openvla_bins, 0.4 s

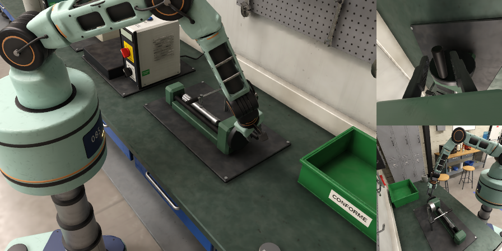R 228 33 1213, 31 43 85, -70 70 -10, 38. Camera 919, 0 -78 -63

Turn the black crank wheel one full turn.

130 132 133 128 128 128 9
